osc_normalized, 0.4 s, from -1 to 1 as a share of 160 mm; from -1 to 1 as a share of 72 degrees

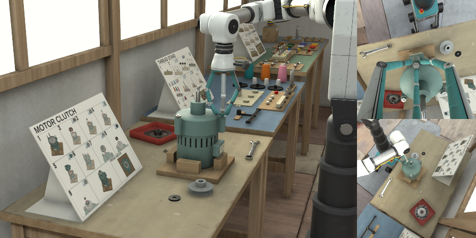R 394 -189 216, 0 0 -100, 72 70 0, 26, tips 0 -19 199, 17 9 199, -17 10 199. Base. Camera 59 1417 696, 28 -91 -29, -96 -29 1

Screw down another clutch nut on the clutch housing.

[0.002, 0.002, 0.002, -0.001, 0.000, -0.024, 0.75, 0.000, 0.016, 0.000, -0.013, -0.011, 0.000, 0.018, -0.008, 0.001, 0.000, 0.000, 0.000]
